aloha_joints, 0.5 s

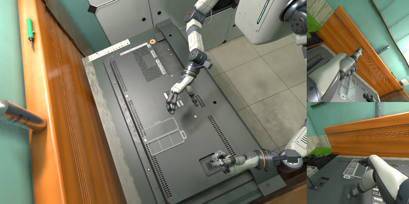R joints 40 6 -68 89 -3 -43 97, 484 190 178, 18 73 -66, 97 -3 23, 96, tips 15 -12 123, 21 106 124, 4 106 125, -13 107 122, -28 104 102. L joints -3 55 18 76 136 -48 7, 489 392 303, 45 -89 -2, -89 -45 4, 0, tips 66 -94 80, 22 -44 71, 5 -44 71, -11 -41 69, -29 -44 71. Torso joints 548. Camera 620 459 917, -3 -43 -90, -92 37 -15
[-0.057, 0.953, 0.310, 1.332, 2.380, -0.834, 0.129, 0.00, 0.066, -0.094, 0.080, 0.022, -0.044, 0.071, 0.005, -0.044, 0.071, -0.011, -0.041, 0.069, -0.029, -0.044, 0.071, 0.705, 0.106, -1.181, 1.546, -0.051, -0.756, 1.701, 1.00, 0.015, -0.012, 0.123, 0.021, 0.106, 0.124, 0.004, 0.106, 0.125, -0.013, 0.107, 0.122, -0.028, 0.104, 0.102, 0.548]

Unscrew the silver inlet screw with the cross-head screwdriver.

[-0.129, 0.936, 0.337, 1.420, 2.367, -0.690, 0.155, 0.00, 0.064, -0.096, 0.080, 0.022, -0.045, 0.068, 0.005, -0.046, 0.067, -0.012, -0.041, 0.066, -0.029, -0.044, 0.070, 0.708, 0.105, -1.180, 1.546, -0.047, -0.758, 1.700, 1.00, 0.015, -0.012, 0.123, 0.021, 0.106, 0.124, 0.004, 0.106, 0.125, -0.013, 0.107, 0.122, -0.028, 0.104, 0.102, 0.547]
